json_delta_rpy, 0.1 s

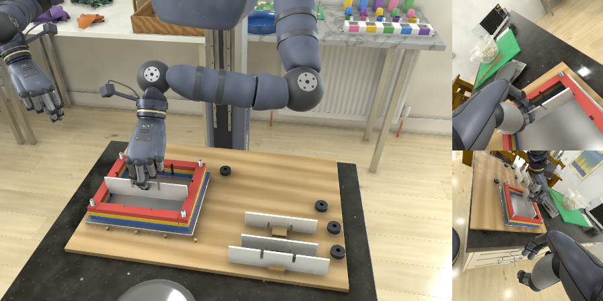R 441 -247 145, 0 1 -100, 42 91 1, 28, tips 14 25 124, 24 68 126, 7 68 125, -10 40 66, -22 39 59. L 525 64 92, 4 1 -100, -97 -24 -4, 0, tips 14 -40 124, 23 -53 126, 5 -54 125, -10 -41 58, -20 -38 54. Base. Camera 994 454 635, -72 -30 -62, -37 93 -2

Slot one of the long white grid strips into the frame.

{"left": {"position": {"x": -0.7, "y": -0.5, "z": -1.5}}}
